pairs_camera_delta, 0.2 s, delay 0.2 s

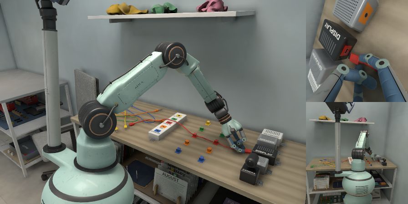R 430 218 1028, 54 84 -8, -59 44 68, 23, tips 0 28 102, 12 7 148, -12 12 144. Base. Camera 622, -3 -93 -37

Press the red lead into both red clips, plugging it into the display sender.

position x=-9 y=-14 z=-1 grip=-6 thumb thumb_x=+0 thumb_y=+0 thumb_z=+0 index index_x=-6 index_y=-1 index_z=-2 middle middle_x=+7 middle_y=-1 middle_z=-4 | base forward=+0 left=+0 turn_left=+0.0
